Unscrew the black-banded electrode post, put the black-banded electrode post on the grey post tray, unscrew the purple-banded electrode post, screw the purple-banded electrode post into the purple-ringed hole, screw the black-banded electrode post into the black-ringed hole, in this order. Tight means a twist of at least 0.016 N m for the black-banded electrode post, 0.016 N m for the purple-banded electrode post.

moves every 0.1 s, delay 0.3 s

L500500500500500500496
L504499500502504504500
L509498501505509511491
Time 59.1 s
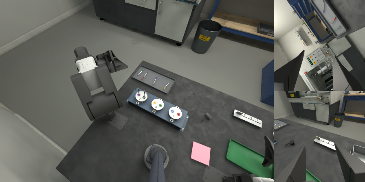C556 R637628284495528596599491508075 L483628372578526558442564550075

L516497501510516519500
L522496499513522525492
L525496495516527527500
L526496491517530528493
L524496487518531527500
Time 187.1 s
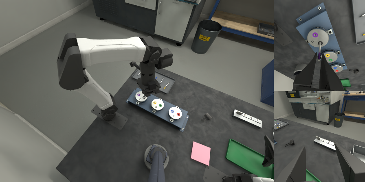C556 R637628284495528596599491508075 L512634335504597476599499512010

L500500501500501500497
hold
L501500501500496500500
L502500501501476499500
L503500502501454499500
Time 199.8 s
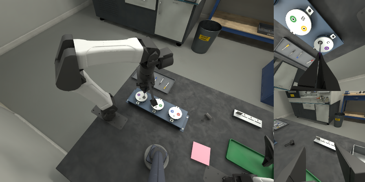C556 R637628284495528596599491508075 L510633336493596527403499477004

L500500499500495500500
hold
hold
L500500500500500500510
hold
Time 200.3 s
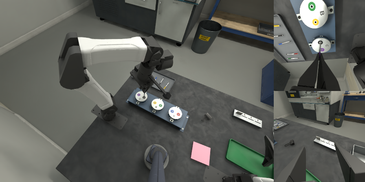C556 R637628284495528596599491508075 L510633336485596523416500445004

hold
hold
L500500500500503500500
L500500501500523501500
L501500503500545501500
L501500504500558501500
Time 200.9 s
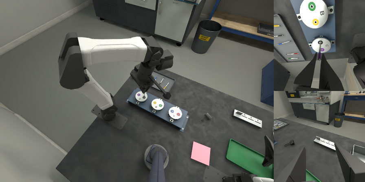C556 R637628284495528596599491508075 L510633336485596523416500446014

L502500503500562501500
L503500502500562501500
L504500501500563500500
L504500501500564500500
L504500500500564501500
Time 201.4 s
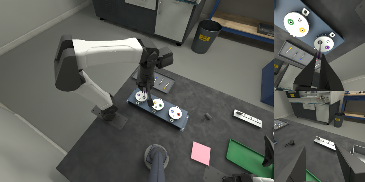C556 R637628284495528596599491508075 L510633337506596527404498529014

L503500499500563501500
L502500499500564501500
L502500498500564501500
L502500497500564501500
L501500497499563501500
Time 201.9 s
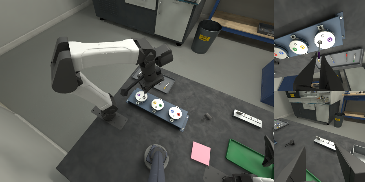C556 R637628284495528596599491508075 L512633337525596509477497597014

L500500497499564501500
L500500496499564501500
L499500496499564501500
L498500497499563501500
L498499497499560501496
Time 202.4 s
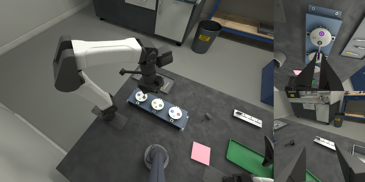C556 R637628284495528596599491508075 L512633336519597484574497567014

L499499498499541501500
L499500499500519500497
hold
L500500501500501500497
hold
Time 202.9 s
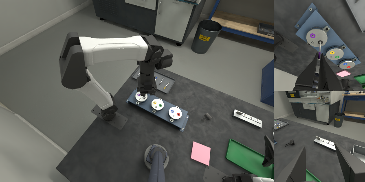C556 R637628284495528596599491508075 L511633335500597475600499497005

L501500501500496500500
L502500501501477499504
L502500502501454499500
L502500503501441499500
L502500503501437499500
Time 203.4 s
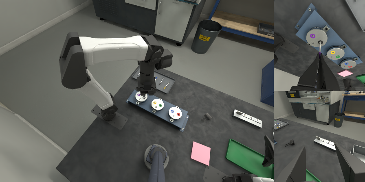C556 R637628284495528596599491508075 L512633335503597475600499507004

L502500503501437499500
L502500503501436499500
L501500503500436498500
L501500503500436498500
L501500502500437498500
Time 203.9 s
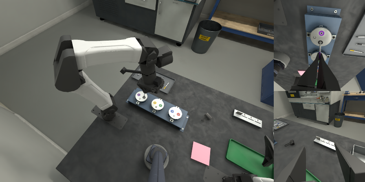C556 R637628284495528596599491508075 L512633336523597490548497588004

L500500502501437498500
L499500502501436498500
L499500501500436499500
L499500501500436499500
L498500500501436499500
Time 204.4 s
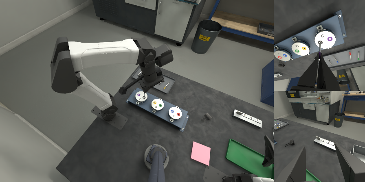C556 R637628284495528596599492508075 L511633337521596516448497585004

L498500500501437498500
L498500499501437498500
L498500498500436499500
L498500498500441499500
L499500498500460500500
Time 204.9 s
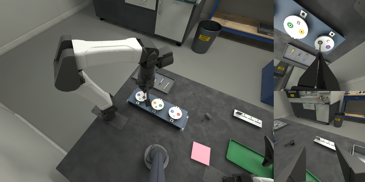C556 R637628284495528596599492508075 L510633337498596528400499498004

L499500499500482500500
L500500500500495500500
hold
L500500499500499500510
hold
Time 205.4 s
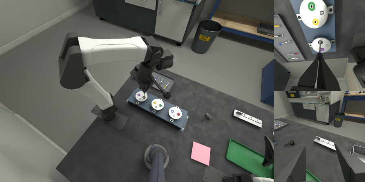C556 R637628284495528596599492508075 L510633336484596523416500445004

hold
L500500500500500500500
L500500500500504500500
L500500501500523500500
L501500503500545501500
L502500504500559501500
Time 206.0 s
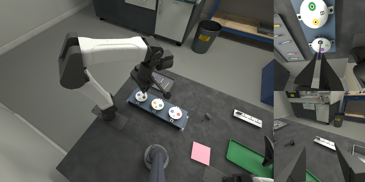C556 R637628284495528596599491508075 L510633336485596523416500446014

L502500504500562501500
L503500502500562501500
L503500501500563501500
L504500501500564500500
L504500500500564500500
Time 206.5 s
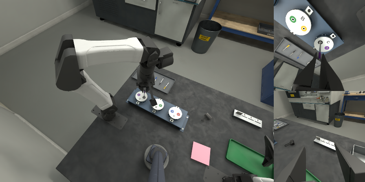C556 R637628284495528596599491508075 L510633337504596527402498520014

L503500499500564501500
L502500498500563501500
L502500498500563501500
L502500498500564501500
L501500498499564501500
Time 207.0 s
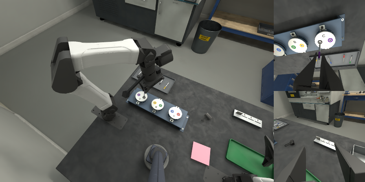C556 R637628284495528596599491508075 L512633337524596511468497595014

L500500497499564501500
L499500496499564501500
L499500496499563501500
L498500497499564501500
L498500497499560501496
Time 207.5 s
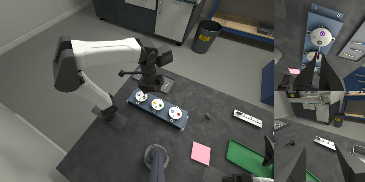C556 R637628284495528596599491508075 L512633336520597486566497575014

L499500497499541501500
L499500499500518500497
hold
L500499501500501500497
hold
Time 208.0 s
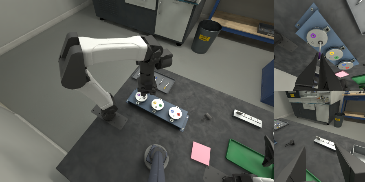C556 R637628284495528596599491508075 L511633335500597475600499498005

L501499500500497500500
L502500501501477499500
L502500502501454499500
L502500503501440499504
L502500503501436499500
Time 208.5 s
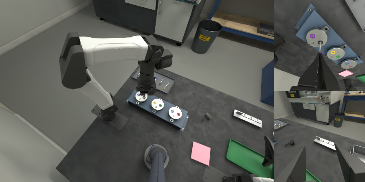C556 R637628284495528596599491508075 L511633335501597475600499500004

L502499503501436499500
L502499503501437499500
L501499503501436498500
L501500503501436498500
L501500503500437498500
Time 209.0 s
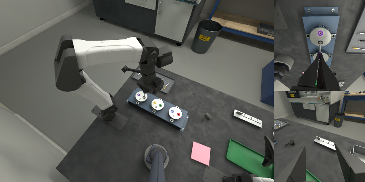C556 R637628284495528596599491508075 L512633336522597488557498582004

L500500502500436498500
L499500502501435498500
L499500501501436498500
L498500501501436498500
L498500500501437499500
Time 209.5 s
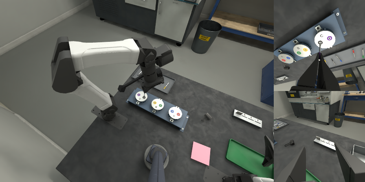C556 R637628284495528596599491508075 L511633337522597513457497590004

L498500500501437499500
L498500499501436499500
L498500499501437499500
L498500498500441499500
L499499498500461499500
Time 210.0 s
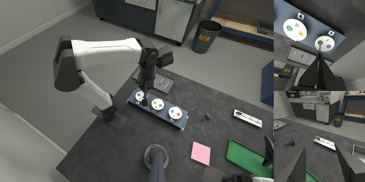C556 R637628284495528596599491508075 L510633337501596528400498508004

L499499499500482500500
L500499500500495500500
hold
L500499500500499500510
hold
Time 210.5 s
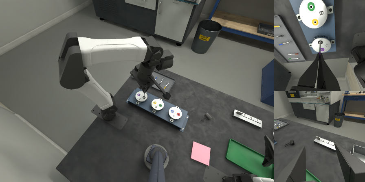C556 R637628284495528596599491508075 L510633336484596523416499445004

L500500499
hold
L500500500500504500500
L500500502500523500500
L501500503500545501500
L502500503500558501500
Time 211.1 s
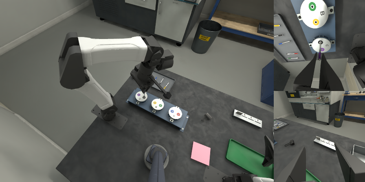C556 R637628284495528596599491508075 L510633336484596523417500445014

L502500503500563501500
L502500502500563501500
L503500502500563501500
L504500501500563501500
L504500500500563500500
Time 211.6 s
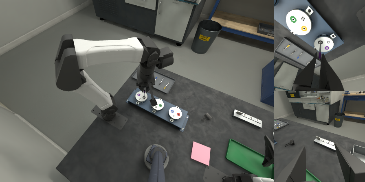C556 R637628284495528596599491508075 L510633337504596527402498520014

L503500499500563501500
L502500499500563501500
L502500498500564501500
L502500497499564501500
L501500497499564501500
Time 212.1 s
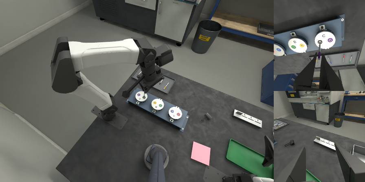C556 R637628284495528596599491508075 L512633337524596512467497595014

L500500497499563501500
L500500496499563501500
L499500496499564501500
L498500497499563501500
L498499497499560501496
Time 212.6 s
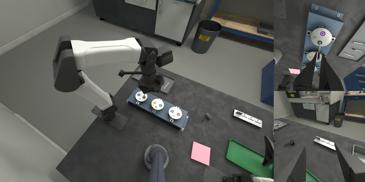C556 R637628284495528596599491508075 L512633336520597486566497575014

L499499497499540500500
L499500499500519500497
hold
L500500501500501500497
hold
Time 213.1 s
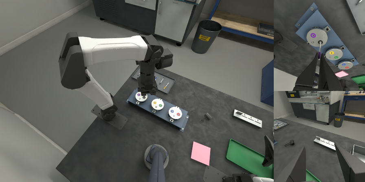C556 R637628284495528596599491508075 L511633335501597475600499498004

L501500501500497500500
L502500501501476500504
L502500502501454499500
L502500503501440499500
L502500503501437499500
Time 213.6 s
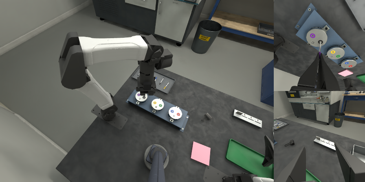C556 R637628284495528596599491508075 L511633335501597475600499500004

L502500503501436499500
L501500503501436499500
L501500503500437498500
L500500503500436498500
L500500503500436498500
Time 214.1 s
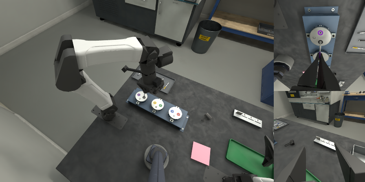C556 R637628284495528596599491508075 L512633336522597488557497582004

L499500502500436498500
L499500501500436499500
L498500501500436499500
L498500501501436499500
L498500500501437499500
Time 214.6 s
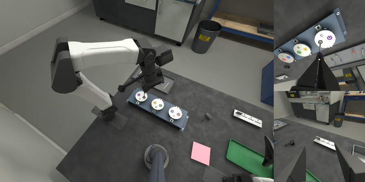C556 R637628284495528596599492508075 L512633337523596514457497590004

L498500499501438499500
L497500499500437499500
L498500498500436499500
L498500498500441499500
L499500498500460499500
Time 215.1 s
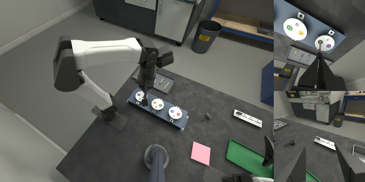C556 R637628284495528596599491508075 L510633337501596528400498508004

hold
L500500499500495500500
hold
hold
L501500500500500500510
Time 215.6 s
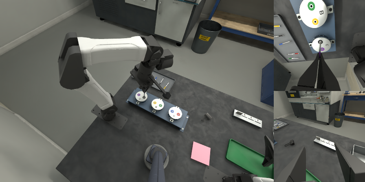C556 R637628284495528596599491508075 L510633336484596523416500445004

hold
hold
hold
L500500500500504500500
L501500501500523500500
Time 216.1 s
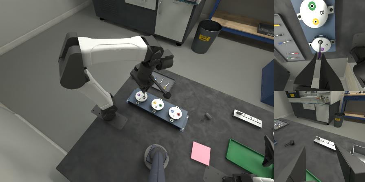C556 R637628284495528596599491508075 L510633336484596523417500445014

L502500503500545500500
L502500504500558501500
L502500503500562501500
L503500502500563501500
L504500501500563501500
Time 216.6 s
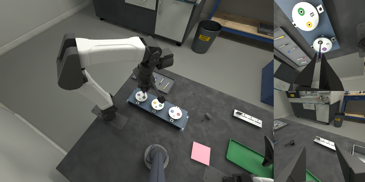C556 R637628284495528596599491508075 L510633337496596528401499489014

L504500500500563501500
L503500500500563500500
L502500499500564500500
L502500499500564501500
L502500498500564501500
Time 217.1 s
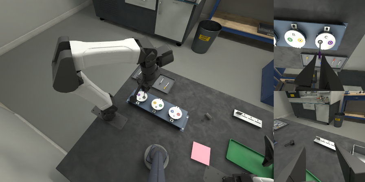C556 R637628284495528596599491508075 L511633337520596518440497580014

L502500498499563501500
L501500497499563501500
L500500496499564501500
L499500496500564501500
L499500496499564501500
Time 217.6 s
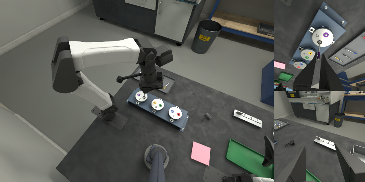C556 R637628284495528596599491508075 L512633336523597490549497587014

L498500497499563501500
L498499497499560501496
L499499498499541500500
L500500499500519500497
hold
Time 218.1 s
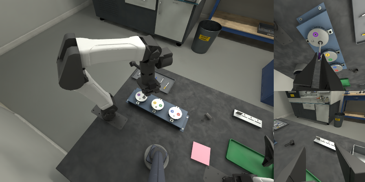C556 R637628284495528596599491508075 L511633335505597476599499513010

L500500501500501500497
hold
L501500501500497500500
L502500501501476500500
L503500502501454499500
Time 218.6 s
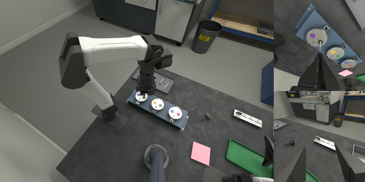C556 R637628284495528596599492508075 L511633335500597475600499496004

L502500503501440499504
L502500503501437499500
L502500503501436499500
L502500503501436499500
L501500503500436498500
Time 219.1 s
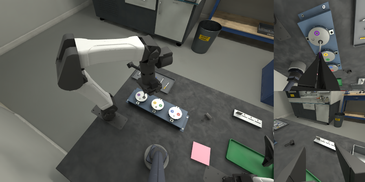C556 R637628284495528596599491508075 L512633335517597481580498561004

L501500503500436498500
L500500503500437498500
L500500502500436498500
L499500501501437498500
L499500501501436499500
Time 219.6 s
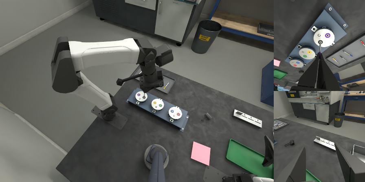C556 R637628284495528596599491508075 L512633337525596509477497597004

L498500501500437499500
L498500500500436499500
L498500499501437498500
L498500499501437499500
L498500498500437499500
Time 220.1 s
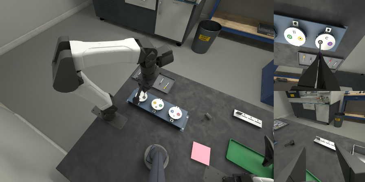C556 R637628284495528596599491508075 L511633337508596526408498538004

L498500497500440499500
L499500498500460499504
hold
hold
L500500499500499500500
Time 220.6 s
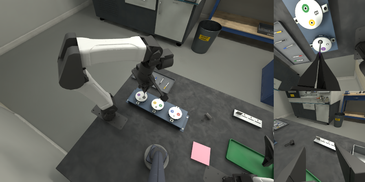C556 R637628284495528596599491508075 L510633336485596524414500448004

hold
hold
L501500499499500500510
hold
hold
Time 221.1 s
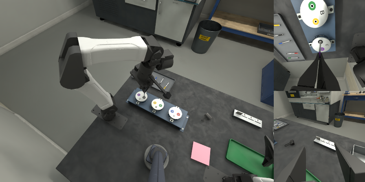C556 R637628284495528596599492508075 L510633336484596523416500445004

hold
L500500500500504500500
L501500501500523500500
L501500502500545500500
L502500503500558500500
L502500503500562501500
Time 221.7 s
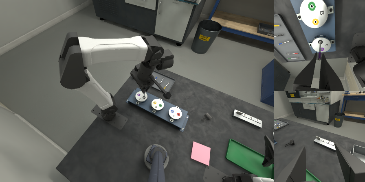C556 R637628284495528596599491508075 L510633336486596524411499454014

L503500502500563501500
L503500501500563501500
L503500501500564501500
L503500500500563501500
L504500499500564501500
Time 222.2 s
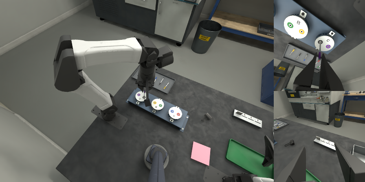C556 R637628284495528596599492508075 L511633337512596525413498550014

L503500499500563501500
L502500499499564501500
L502500498499563501500
L501500497499564501500
L500500496499563501500
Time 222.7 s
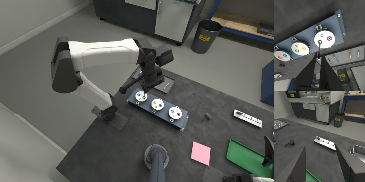C556 R637628284495528596599491508075 L512633337525597504499497600014

L499500496499563501500
L499500497499564500500
L499500497499563500500
L498500497499559501496
L498500498499540501500
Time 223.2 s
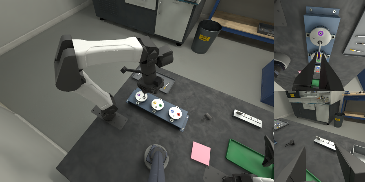C556 R637628284495528596599491508075 L512633336514597480587498550014

L499500499500518500497
L500499500500505500500
L500500501500501500497
hold
L501500501501497500500
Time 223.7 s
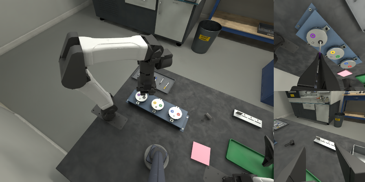C556 R637628284495528596599491508075 L511633335500597475600499497005

L502499501501477499504
L502499502501454499500
L502499503501440499500
L502499503501436499500
L502499503501437499500
